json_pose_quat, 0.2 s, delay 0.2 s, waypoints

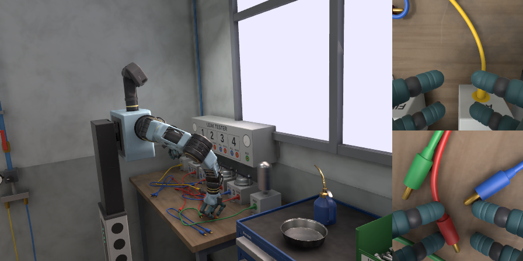R 317 -285 0, -4 11 -99, 95 32 0, 23, tips 18 -19 109, 19 20 109, -19 20 109, -19 -21 110. L 442 478 102, 0 0 -100, 0 100 0, 23, tips 19 19 109, 19 -20 109, -19 -20 109, -19 20 109. Base. Camera -317 -1503 674, 42 89 -17, 89 -44 -7
{"right": {"position": [0.317, -0.285, 0.000], "rotation": [0.048, -0.584, -0.809, -0.031], "gripper": 0.023, "thumb": [0.018, -0.019, 0.109], "index": [0.019, 0.020, 0.109], "middle": [-0.019, 0.020, 0.109], "ring": [-0.019, -0.021, 0.110]}, "left": {"position": [0.442, 0.478, 0.102], "rotation": [0.001, 0.002, 1.000, -0.001], "gripper": 0.023, "thumb": [0.019, 0.019, 0.109], "index": [0.019, -0.020, 0.109], "middle": [-0.019, -0.020, 0.109], "ring": [-0.019, 0.020, 0.109]}, "base": [0.000, 0.000, 0.000]}

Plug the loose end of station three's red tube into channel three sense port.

{"right": {"position": [0.317, -0.284, -0.001], "gripper": 0.025, "index": [0.019, 0.020, 0.110], "ring": [-0.019, -0.020, 0.110]}, "left": {"position": [0.443, 0.479, 0.101]}}
